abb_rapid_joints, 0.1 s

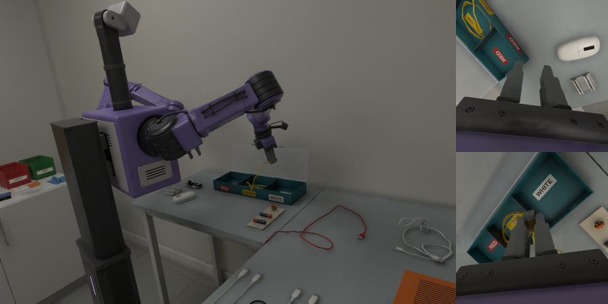R joints 116 33 54 98 77 62 72, 581 -132 174, 33 7 -94, -41 -89 -21, 14. L joints 142 51 43 140 78 63 -67, 382 141 212, 24 -16 -96, -75 59 -28, 29. Torso joints 762. Base. Camera -336 -1011 573, 60 76 -26, 76 -64 -12
T_ROB_R: MoveAbsJ [115.7,32.9,53.5,98.3,76.6,62.1,72.4], vmax, fine, tool0;
T_ROB_R: g_MoveTo 13.8;
T_ROB_L: MoveAbsJ [141.6,51.0,42.6,139.9,78.3,62.8,-66.6], vmax, fine, tool0;
T_ROB_L: g_MoveTo 28.7;
Set_torso [762.3];
Set_base [0.0,0.0,0.0];

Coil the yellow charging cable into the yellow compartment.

T_ROB_R: MoveAbsJ [113.9,22.5,56.0,88.3,81.8,62.3,34.4], vmax, fine, tool0;
T_ROB_R: g_MoveTo 0.5;
T_ROB_L: MoveAbsJ [141.6,51.2,42.5,139.9,78.3,62.8,-66.8], vmax, fine, tool0;
